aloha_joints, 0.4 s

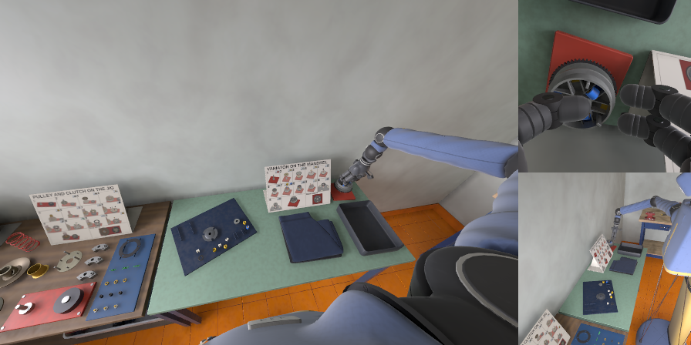R joints 66 77 -86 81 -61 -1 2, 678 -778 947, 15 3 -99, -2 100 3, 26, tips 0 -25 159, 15 23 160, -15 24 160. Torso joints 913. Base. Camera 134 -36 1733, 69 -21 -69, -29 -96 -1
[1.151, 1.344, -1.499, 1.410, -1.067, -0.022, 0.033, 0.17, 0.000, -0.025, 0.159, 0.015, 0.023, 0.160, -0.015, 0.024, 0.160, 0.913, 0.000, 0.000, 0.000]

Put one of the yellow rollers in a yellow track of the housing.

[1.073, 1.489, -1.485, 1.677, -1.028, -0.080, 0.250, 0.17, 0.000, -0.025, 0.158, 0.015, 0.023, 0.160, -0.015, 0.024, 0.160, 0.913, 0.000, 0.000, 0.000]
